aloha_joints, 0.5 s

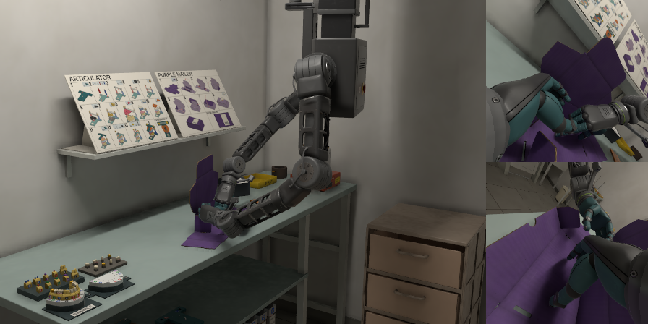R joints 52 19 -102 75 76 -25 -44, 424 49 25, 17 0 -99, -9 100 -1, 61, tips 19 -8 123, 16 93 127, 6 44 74, -10 40 66. L joints -11 21 -15 74 -40 45 129, 420 139 94, 12 -98 -14, -99 -11 -8, 43, tips 15 -18 124, 21 -76 125, 4 -75 125, -12 -77 122. Torso joints 588. Base. Camera -300 1972 671, 31 -93 -20, -95 -32 0
[-0.194, 0.359, -0.259, 1.289, -0.695, 0.783, 2.249, 0.45, 0.015, -0.018, 0.124, 0.021, -0.076, 0.125, 0.004, -0.075, 0.125, -0.012, -0.077, 0.122, 0.905, 0.326, -1.782, 1.308, 1.327, -0.430, -0.769, 0.63, 0.019, -0.008, 0.123, 0.016, 0.093, 0.127, 0.006, 0.044, 0.074, -0.010, 0.040, 0.066, 0.588, 0.000, 0.000, 0.000]

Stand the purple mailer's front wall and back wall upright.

[-0.190, 0.359, -0.271, 1.264, -0.689, 0.785, 2.279, 0.45, 0.015, -0.018, 0.124, 0.021, -0.076, 0.125, 0.004, -0.076, 0.125, -0.019, -0.077, 0.122, 0.699, 0.478, -1.663, 1.760, 0.456, -0.644, -0.089, 0.73, 0.015, -0.012, 0.123, 0.015, 0.105, 0.124, 0.007, 0.044, 0.075, -0.010, 0.040, 0.067, 0.587, 0.000, 0.000, 0.000]
